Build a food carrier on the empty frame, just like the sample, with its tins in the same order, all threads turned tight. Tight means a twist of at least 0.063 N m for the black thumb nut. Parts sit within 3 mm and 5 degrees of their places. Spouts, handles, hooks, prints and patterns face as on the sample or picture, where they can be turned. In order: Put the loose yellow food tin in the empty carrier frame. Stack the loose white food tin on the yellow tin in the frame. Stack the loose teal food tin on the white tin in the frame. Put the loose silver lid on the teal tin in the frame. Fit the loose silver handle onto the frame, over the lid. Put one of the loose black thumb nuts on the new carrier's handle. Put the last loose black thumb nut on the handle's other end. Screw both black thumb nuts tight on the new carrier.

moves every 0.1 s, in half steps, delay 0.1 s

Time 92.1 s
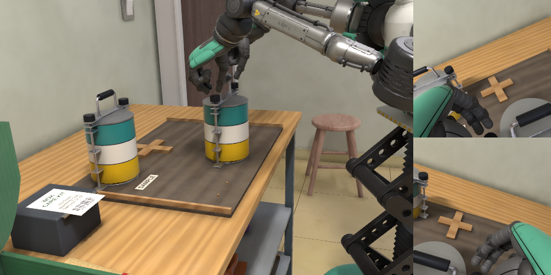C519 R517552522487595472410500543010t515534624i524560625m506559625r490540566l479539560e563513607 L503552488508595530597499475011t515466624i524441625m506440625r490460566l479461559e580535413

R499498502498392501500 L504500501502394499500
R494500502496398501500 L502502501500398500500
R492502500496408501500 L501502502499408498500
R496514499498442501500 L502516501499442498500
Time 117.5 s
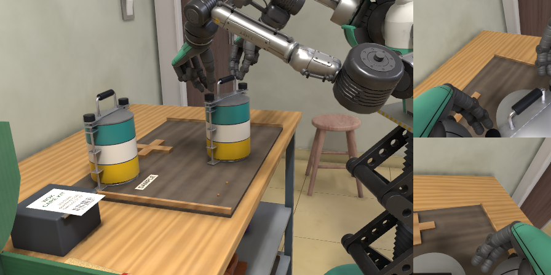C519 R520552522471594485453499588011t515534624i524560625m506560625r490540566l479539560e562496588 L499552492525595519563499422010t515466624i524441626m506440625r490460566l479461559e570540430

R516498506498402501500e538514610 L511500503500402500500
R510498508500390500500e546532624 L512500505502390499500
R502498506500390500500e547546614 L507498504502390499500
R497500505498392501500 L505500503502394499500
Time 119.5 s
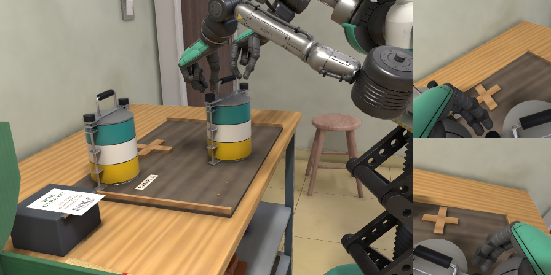C519 R523552522481595474420500560011t515534624i524560625m506560626r490540566l479539560e566495599 L500552493513595528590500457011t514467625i523441626m506441626r490460566l479461559e574540421

R497500503498390501500 L504500501502392499500
R497500503498394501500e543550582 L502500501501396498500
R497510505499426502500 L503510503499426498500
R499524502499468502500 L503524503
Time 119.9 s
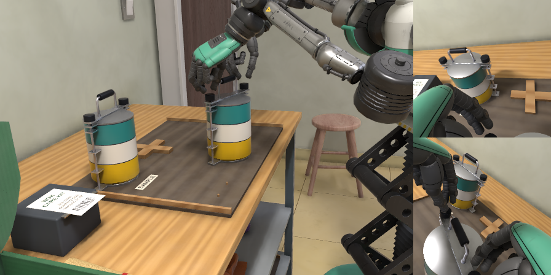C519 R524553522505595469401501487011t515534624i524560625m507560625r490540566l479539560e575505620 L500552493490594532595500530011t515466625i523441626m507440626r490460566l479461559e575542421

R501526498498522501500e494496491 L499524498500520500500
R503512495500568500500e478472464 L497512497500568500500
R503504495500594500500e463456431 L495512497499596498500t500500499
R500504494500606500500 L493510498499606498500
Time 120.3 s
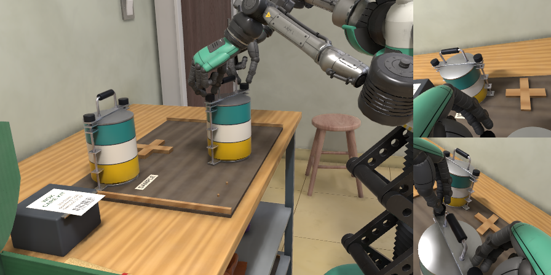C519 R524556523496595468401500511011t515534624i524560625m507560625r490540566l479539560e574505619 L500555494498595532600500507010t517465625i523441626m507440625r490460566l479461559e577543420

R498504494500612500500e450454385 L492510500500610500500t498501499m499501500
R497504495500614500500m499500500 L492508502500614500500t497501500
R497502495500608500500 L493504504500608500500t496501500
R498488494502570499500e481488420 L495490503502570501500
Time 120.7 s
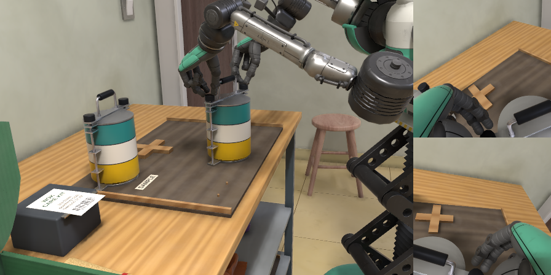C519 R523556523473594480439500579011t514534624i524560625m506560625r490540566l479539560e565497598 L500555493521595523575499434011t517466624i523441626m506440625r490460566l479461559e574543424

R499474496502520499500e505476472 L499478502502520501500t496500500
R501476502501460502500e523480539 L504478499500460500500
R503488505501412502500m501500500e531504593 L508486498500412500500t501500500
R503496505500390500500e539528622 L510498499502390499500e541520443
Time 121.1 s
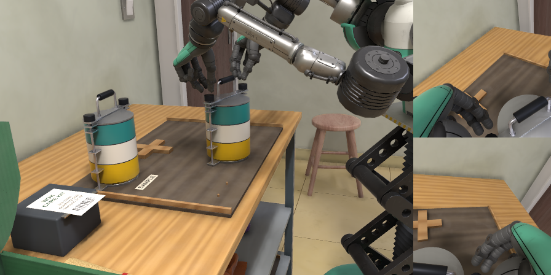C519 R522553522473594480438499578011t515534624i524560625m506560625r490540566l479539560e564493591 L499552493521595523576499435011t513466624i523441626m506441625r490460566l479461559e571541427

R499498504500384500500 L509498502502386499500m501500500e524520473
R497500505500386500500 L507500502502390499500
R497502505500392500500e544550588 L505500503500392500500
R497506503498418501500 L503508503500416500500
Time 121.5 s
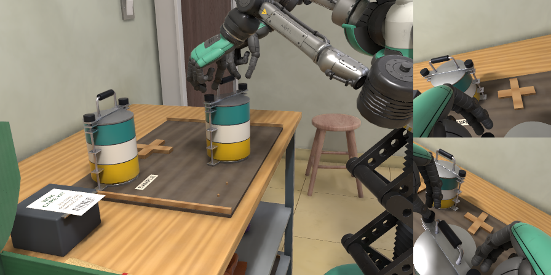C519 R524553522498595469400501508011t515534624i524560625m507560625r490540566l479539560e573501615 L500552493497595532599500510011t515467624i523441626m507441625r490460566l479461559e577544420

R499520502496458501500e514518523 L502522501500458500500
R500526500498510501500e497502497 L499526498499510498500
R501516498500558500500e482480470 L499518496499558496500
R503508495502588499500e467458438 L498516499499588496500m499498502
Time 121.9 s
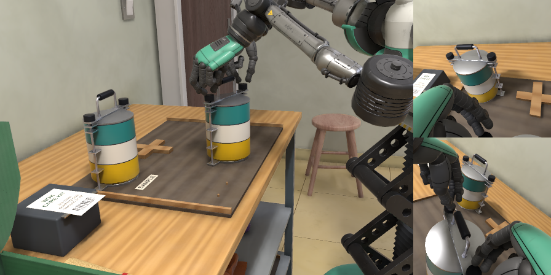C519 R524556523503595468400500491011t515534624i524560625m507559624r490540566l479539560e576505622 L500554493490594531596501527010t515467624i523441626m507442623r490460566l479461559e575544422

R502508493500604500500e455452409 L494516500499604498500m499497503
R500508494500614500500m499501502e448456384 L492514502499612498500m500495504
R498508494499616498500m499502502e451466370 L490514503499616498500
R498506494499614498500m499502503e456484369 L491512505502614499500m500491506
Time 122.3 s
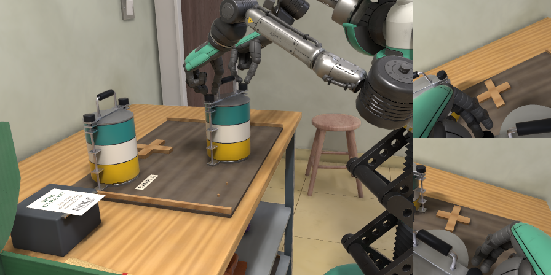C519 R523556523479594475422499562011t515534624i524560625m506559624r490540566l479539560e568497605 L500555493514595527589500454008t515467624i523441626m506446621r490460566l479461559e576545421

R499492496500580500500m500501501 L495498503502580499500m500489506
R499476498500536500500 L497484503502536499500m500487507
R498476501m501499499 L501482502m501487507
Lm501492504
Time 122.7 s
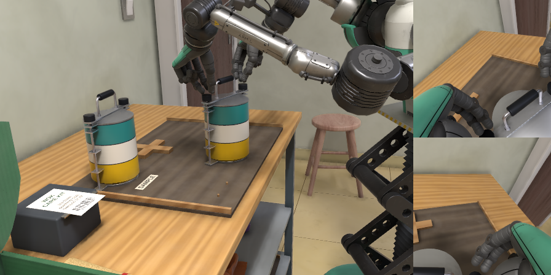C519 R522553522469594486457500590012t515534624i524560625m506560626r490540566l479539560e563494587 L499553493525595518559500420013t515467624i523441626m506437627r490460566l479461559e569541431

Lm500502499
L500498500m500506496
R500500500502496499500 L498500501500498500500m500506496
R501500498502462499500 L496500499500462500500
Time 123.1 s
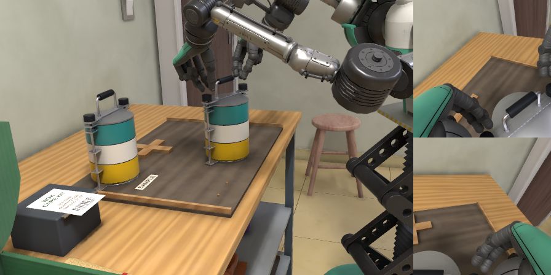C519 R522552523469594486457499590011t515534624i524560625m507560625r490540566l479539560e563493587 L500552493525595518559500419012t515467624i523441626m506438626r490460566l479461559e569540431

R502500493502418499500e524502581 L495500497500418500500
R503498495500390500500 L501500496500392500500m500501500
R502498501499384498500 L506498498500386500500
R499500504499386498500e545548614 L507500502502388499500
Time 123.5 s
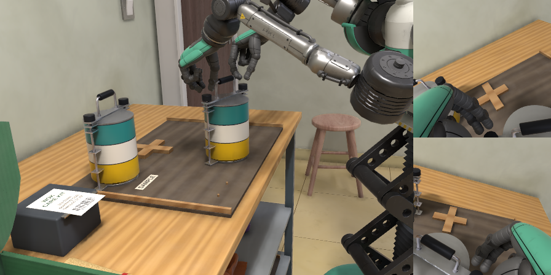C519 R523553521484595473413499550011t515534624i524560625m507560625r490540566l479539560e567495601 L499552493511595529594500467011t515467624i523441626m506440625r490460566l479461559e575542422

R495500505498392501500 L505500503502392499500
R495508503496420501500 L502510501502420499500
R496524501 L500524500
R499526498500518500500e488514495 L499526498499518498500
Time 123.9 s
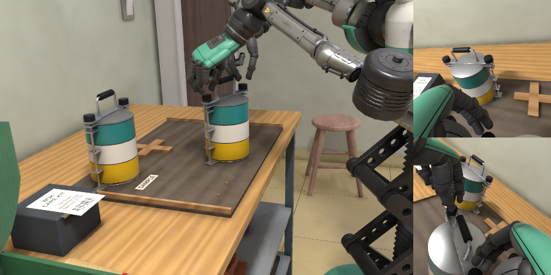C519 R524554521505595469401501486011t515534624i524560625m507560625r490540566l479539560e575505620 L499554493490594531595500531011t515467624i523441626m506440625r490460566l479461559e575541421

R503514497502570499500e468492459 L499518498497570497500
R505512495500600500500e453474426 L498516499497600497500m500498502
R500508494500610500500e447464396 L491510498500610500500t499500501
R498506494500614500500m499501501e454452376 L492508500502612499500
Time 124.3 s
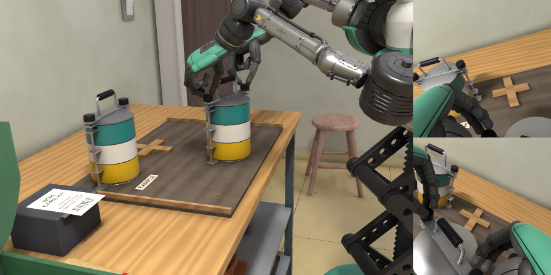C519 R524556521488595470407500536011t515533624i524560625m507559625r490540566l479539560e569504613 L499555493506595530598500481010t517465624i523441626m507440625r490460566l479461559e577543419

R499506496500616500500 L492508502502614499500t497501501
R498502494502606501500e474472379 L495504503502606499500t496502501
R497488497502566501500t501501500e497466418 L497490505502566501500t495503500
R498476499501514502500e516462473 L499478502502516501500m500501500
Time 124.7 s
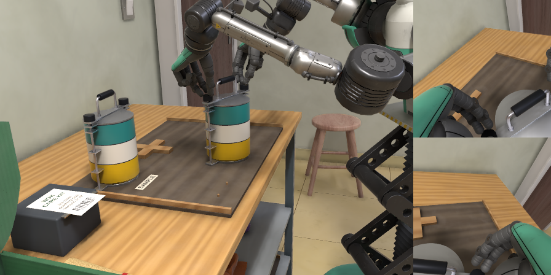C519 R523556521470594487457499590011t515534624i524560625m506561626r490540566l479539560e562497588 L498555493526595518558499419010t517465625i523441626m506439626r490460566l479461559e570541430

R500478500500454500500e525476545 L502480499500454500500t497502500
R503488503500410500500e526506598 L507488496500408500500t501500500
R503496505500390500500 L510498497500390500500e544522434
R499498504500384500500 L507500502502388499500t502499500e527522468
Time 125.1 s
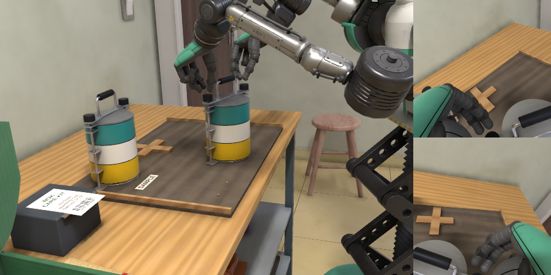C519 R523553521478595476426499567011t515534624i524560625m506560626r490540566l479539560e566493594 L498552492516595526586500449012t513467625i523441626m506440626r490460566l479461559e573541424

R497498505499386498500 L505498505502388499500
R497500505499390498500e539558593 L505500503502390499500
R497510503498422501500e527536553 L502510501500420500500
R496524501497466503500e510520520 L502524501
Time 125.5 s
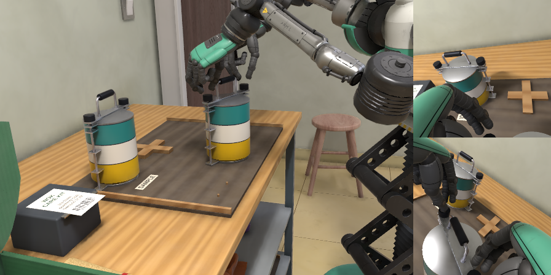C519 R524553521504595470400502493011t515534624i524560625m506560626r490540566l479539560e574503617 L499553493492594532597500524011t515466625i523441626m506440626r490460566l479461559e575543421

R501524498498520501500e494498493 L499524498499522498500
R503514497500568500500e478470456 L497514497499568498500
R503504495500596500500t500499500m501499499 L495510497499594498500
R500504494500606500500 L494510500500606500500
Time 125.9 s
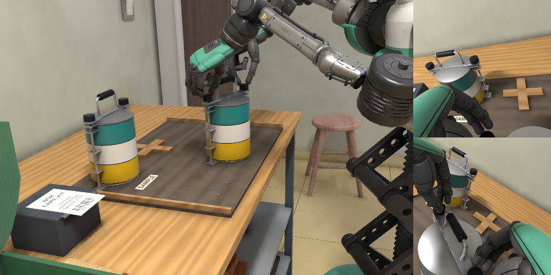C519 R524556521495595469401500517010t515535624i524560625m506560626r490540566l479539560e573502616 L499555493500595532600500501010t517465624i523441626m507440625r490460566l479461559e576544420

R498504494501612502500e453462378 L492508500500610500500t497501500
R498504494502614501500 L492508502500614500500
R498502494502608499500e467486376 L495506503500608500500t496501500
R499490496500570500500e491480420 L497492505502572501500t495501500m499501500
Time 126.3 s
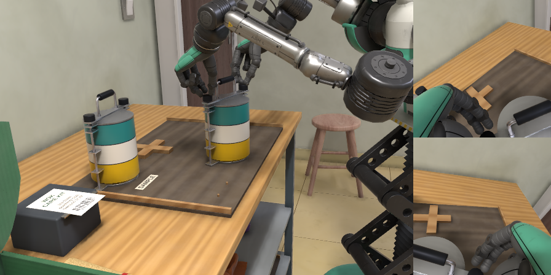C519 R523556521472594482443499582011t515534624i524560625m507560625r490540566l479539560e564495594 L499555493522595521571499430011t517466624i523441626m507439625r490460566l479461559e572543426

R498476499501520502500t500500501e513468472 L499480502502522501500
R499476502500460500500e524476537 L502478499500460500500t496500500m500502500
R503488503502412499500e522510596 L505486497500412500500t500499500m500501500
R503496505502390499500e527534625 L510498497500390500500t502499500m501500500e544522434
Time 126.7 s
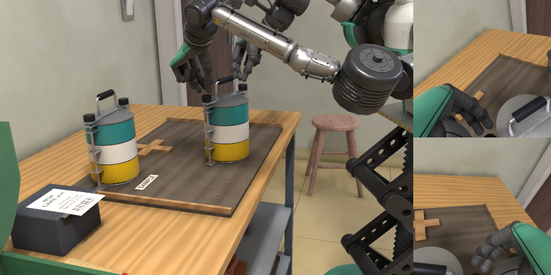C519 R522553521473594482442499582011t515534625i524560625m507559625r490540566l479539560e565490587 L498552493522595522572499430011t512467624i523441626m506441626r490460566l479461559e569540430

R499498504500386500500 L508500500502386499500m500499500e529524463
R497500505498386499500 L505500503502386499500e510514491
R497500503498388499500t500500499e542552594 L505500503502390499500
R497506503498418501500 L503506503500418500500
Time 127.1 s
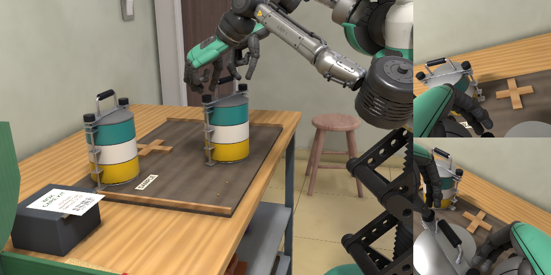C519 R524553521497595469401501512011t515534625i524560625m507559625r490540566l479539560e572499613 L499553493499595532600500505011t514466624i523441626m506440626r490460566l479461559e576545421

R499522502499462502500e511522524 L502524501500460500500
R499526498500516500500e494496493 L499526498499516498500
R501514496500564500500e478472458 L499520498499564496500
R503508495500594500500m500502502e465456424 L498518499499594496500
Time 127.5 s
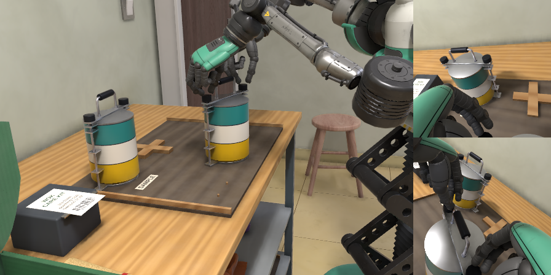C519 R524556521501595469400501498010t515534624i524560625m507558623r490540566l479539560e575503619 L498554493493595532598501520010t514466624i523441626m506442623r490460566l479461559e575545422

R503508495500608500500e455456396 L494516502499608498500m500497503
R501508496500616500500e455458378 L492516502499614498500
R499510496500618500500m499503503e458472368 L493514506499616498500m501494505
R499506496500610500500m499504503e465492377 L495510505502610499500m501491506
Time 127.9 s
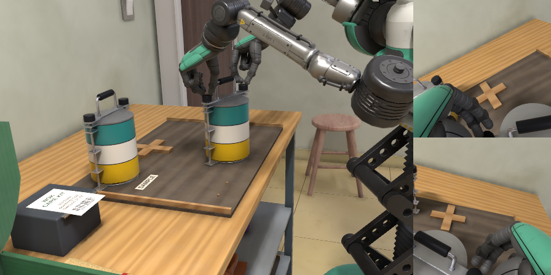C519 R523556521476594477428499569010t515534624i524560625m507558624r490540566l479539560e567494600 L499555493517595526584500446008t514466624i523441626m506447621r490460566l479461559e575545423

R497490497500570500500m500502501 L497496505502572499500m501489507
R498476499500528500500m500500499 L499484504m501487507
R499478502m500499499 L501486504m500488505
Rm500499499 L503490503502502499500
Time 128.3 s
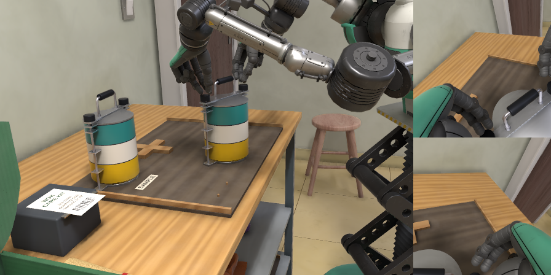C519 R522553521469594488462499592012t515534624i524560625m506561626r490540566l479539560e563492584 L498553493526595516555499417012t515466624i523441626m507437628r490460566l479461559e568540433

R502496499 Lm500503498
Lm500506497
Lm500506497
hold
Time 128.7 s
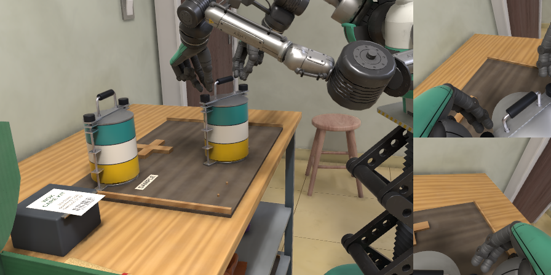C519 R523552521468594488462499592011t515534624i524560625m506560625r490540566l479539560e564492584 L498552493526595517555500416012t515466624i523441626m507438626r490460566l479461559e568539434

R501500498500476500500 L500500500500476500500
R502500493499430498500e516502566 L497502497500430500500
R502500493499396498500 L498502494499396498500
R502498499500384500500e535530621 L504500499500386500500
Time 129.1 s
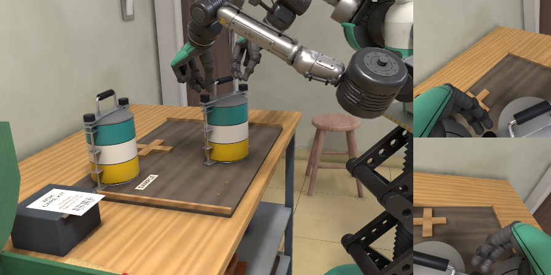C519 R523553520475595479434500575011t515534624i524560625m506560625r490540566l479539560e565492590 L497553493520595524579499438011t515466624i523441626m506440625r490460566l479461559e571542428

R499498504500384500500 L507498502500386500500
R498500507498386499500e544552608 L507500502500388500500
R497506505498410501500 L502506501500410500500
R497520503499452502500 L501520502502452499500
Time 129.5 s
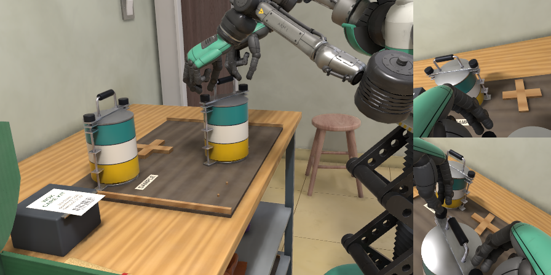C519 R524553520500595469400502503011t515534624i524560625m506560625r490540566l479539560e572500614 L498553493495595531599500515011t515466624i523441626m506440625r490460566l479461559e576542420

R500526500498506501500e490526503 L499524498499506498500
R503518497499564498500e469500461 L499520498499564498500
R505512495499600498500e453474419 L498518499499600496500
R500510494500612500500m500503503e450462391 L493512498499610498500
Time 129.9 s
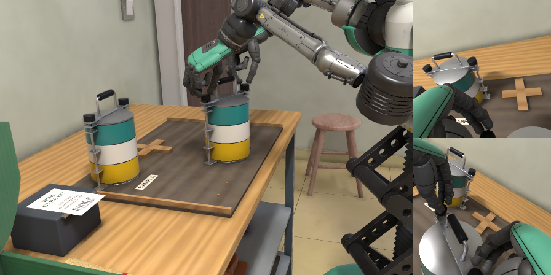C519 R524556520494595469402501520010t515534624i524560625m506558623r490540566l479539560e571504615 L498555493501595532600500497010t516465624i523441626m507439625r490460566l479461559e576543420

R499508496500614500500e459456377 L494510500500612500500
R499506498502614499500e465468369 L495510503502614499500t497502500
R499504496502608499500e480468373 L495506505502610499500t496502500m499502500
R497490497502570499500e501464413 L497494505502572499500
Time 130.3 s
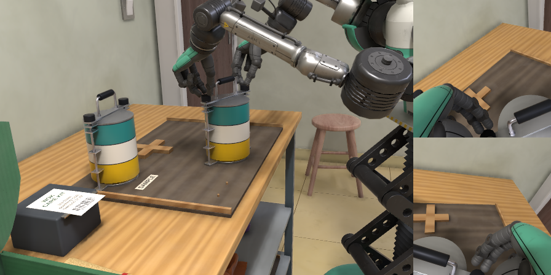C519 R523556520472594482447500585012t514533624i524560625m506560626r490540566l479539560e563496592 L498555493524595520567499426010t517465624i523441626m507439625r490460566l479461559e572542427

R498476499502522501500t501501501m501500500e515466471 L501480502502522499500t496502501
R499476502501462502500m501499500e520480536 L501480498500460500500
R503488503500416500500e521502592 L503486495501414502500t501500500
R503496503500394500500m500499499e522526620 L508496498500394500500m501500500e547526427
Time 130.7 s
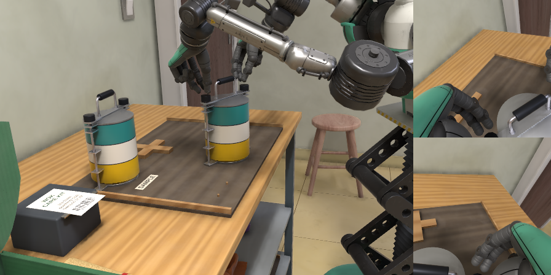C519 R522553520472594483447499585011t515534625i524560625m507560626r490540566l479539560e565490584 L497553493524595520568499427012t513467625i523441626m506441625r490460566l479461559e568539432

R501498504500388500500 L509498502502388499500e534528458
R497500505500386500500 L505502503502386499500t501499500e516520483
R497500503498384499500 L502500501500386500500m500499500
R497508503498414501500e530540566 L502508501500414500500
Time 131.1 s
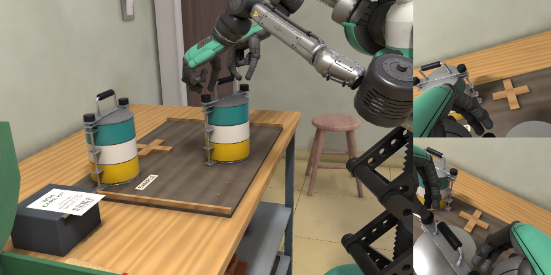C519 R524553520495595470402501519010t515535625i524560625m507559625r490540566l479539560e571497609 L498553493501595532600500499011t515466624i523441626m507441625r490460566l479461559e576544421

R497522503498460501500e514518527 L502522501500460500500
R501526498498516501500e495494489 L500526500499516498500
R503516495500568500500 L497516497499566498500
R505508495502598499500 L497512497499598498500
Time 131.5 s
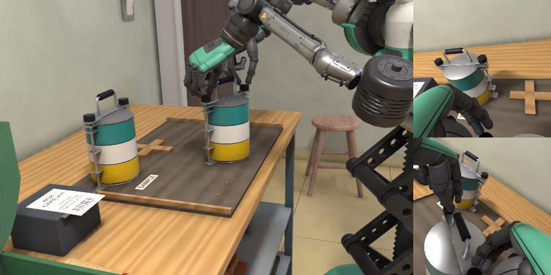C519 R524556520499595468400500504010t515535625i524560625m507559624r490540566l479539560e574502617 L498555494495595532599500514010t516466625i523441626m506441624r490460566l479461559e575544422

R503508495500612500500e455456388 L496512499499612498500t498500500
R499506496500616500500t500499500m499500501e457464373 L494510502499616498500t497501500m500500502
R497506497500618500500 L492510502500616500500t496501500
R497504497502608499500e473492383 L495506503502606499500t496501500
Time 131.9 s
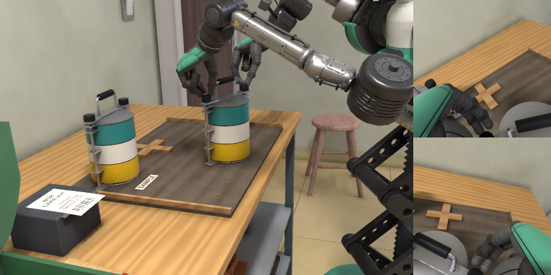C519 R523556520475594478433500574010t515534625i524560625m506560625r490540566l479539560e566493597 L498555493519595524579499439010t517466624i523441626m506441625r490460566l479461559e574544425

R497490497502566499500e496480424 L497492503502566499500
R498476499502514499500t500499499e515470477 L499480502502516499500t495500500
R500478500500456500500e523476539 L502480499500456500500
R503490503500414500500e519506594 L506488498500412500500t500499499m500500499
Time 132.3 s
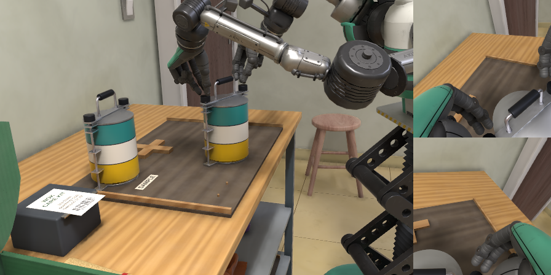C519 R522553520470594487460499592011t515534624i524560625m506560626r490540566l479539560e565489581 L497553493527595517556499417012t513467625i523441626m507440626r490460566l479461559e567539435

R503496505500392500500t500500501e523528622 L507498496501392502500t502499500
R499496504500386500500t500500501 L506498500502388499500
R497498503498386501500 L507500502502388499500
R497502503498388501500e540552601 L505502503500388500500
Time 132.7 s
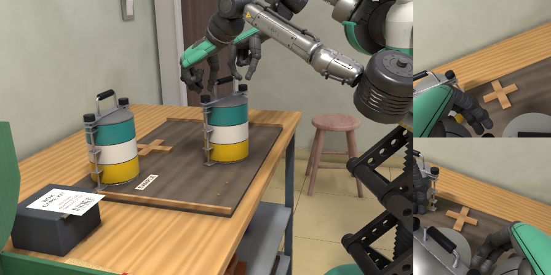C519 R524553520489595471407501537011t515533625i524560625m506560626r490540566l479539560e570493604 L498553493507595531598499480011t514466624i523441626m506440625r490460566l479461559e575542421

R499510502498418501500 L502510501500418500500
R498522501e511518524 L501522502
R499524498498522501500e494490485 L499524498499522498500
R503514495500572500500 L499520498499570498500
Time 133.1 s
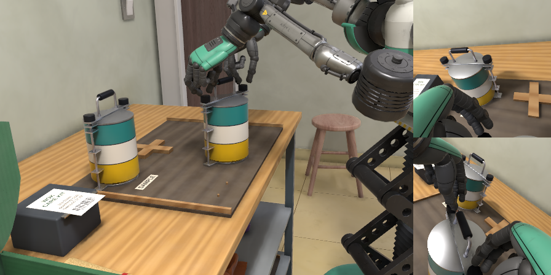C519 R524556520503595468400501493010t515534625i524560625m506558624r490540566l479539560e575501618 L497554493491595531597501525010t515466625i523441626m507441624r490460566l479461559e575542422

R503512495501600498500m501503502 L498518499499598496500
R501512496501608498500e457458387 L496518501499608496500m500498503
R499512496500612500500m501504503e460466374 L495516503501612498500
R499510496500616500500m500505503e463482371 L496514507501614498500
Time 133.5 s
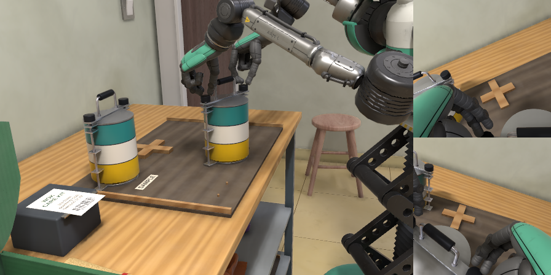C519 R523556520481595474419500559010t515533625i524560625m506556623r490540566l479539560e569493602 L498555493513595527590500457008t515466625i523441626m506444622r490460566l479461559e576543421

R499506496500606500500m500507504e471498386 L496510507501606498500m500493505
R499490496500566500500 L498496507501568498500m500491506
R498478501m500499500 L499484504m500489507
R499478502m500498499 L501484504m500488507
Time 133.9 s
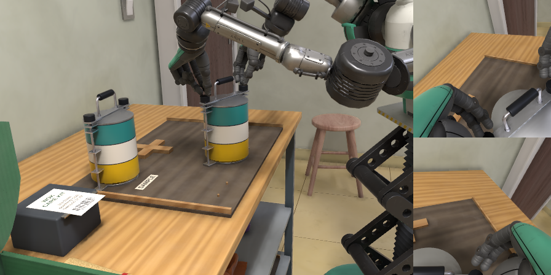C519 R523555520468594489466499594013t515533625i524560625m506563627r490540566l479539560e564491581 L497554493527595515551499414009t515466625i523441626m506444624r490460566l479461559e567539435

R502490501
Rm500499499 Lm500502499
Lm500505497
R499500498500490500500 L499500498500490500500m500505497
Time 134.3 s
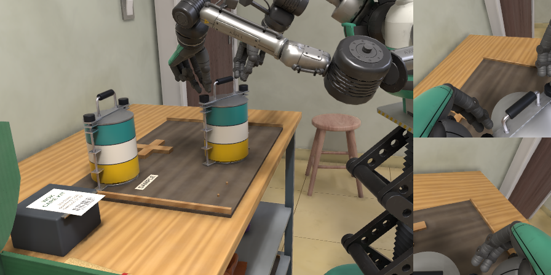C519 R523553521468594489467499594011t515533625i524560625m506560626r490540566l479539560e564490581 L498552493527595515550499414012t515466625i523441626m506436628r490460566l479461559e566537435

R500500494500448500500 L498498494500448500500
R502498491500406500500e520502590 L499498490501406502500m500501499
R503496497500386500500e529516616 L504498493502388501500
R502498501500384500500 L508498498502386499500
